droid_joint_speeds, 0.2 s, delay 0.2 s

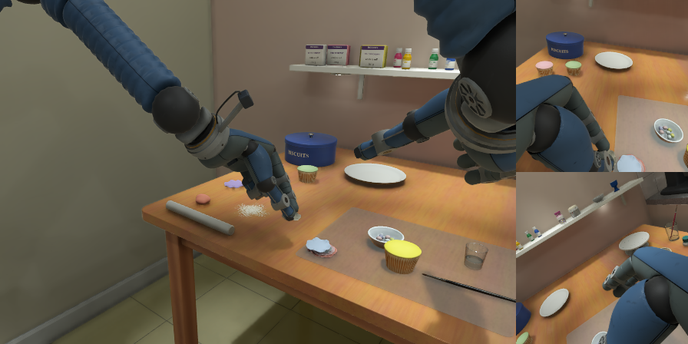R joints 142 5 -44 118 -64 66 112, 680 -485 271, 47 69 -54, 80 -59 -6, 154, tips 26 -17 196, 37 167 199, 7 168 200, -22 168 194. L joints 113 -5 54 95 54 51 -20, 702 -232 95, 19 -54 -82, -92 -39 5, 0, tips 27 -58 198, 30 -89 201, 11 -70 110, -18 -66 98. Torso joints 153. Camera 88 -616 421, 75 57 -33, 61 -80 1

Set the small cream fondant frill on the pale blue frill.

[0.01, -0.01, 0.00, 0.01, 0.00, 0.00, 0.00, 0.00, 0.000, 0.000, 0.000, 0.000, 0.000, 0.000, 0.000, 0.000, 0.000, 0.000, 0.000, 0.000, -0.20, -0.23, -0.05, -0.40, 0.04, -0.07, -0.09, 1.00, 0.000, 0.000, 0.000, 0.000, 0.000, 0.000, 0.000, 0.000, 0.000, 0.000, 0.000, 0.000, 0.000]
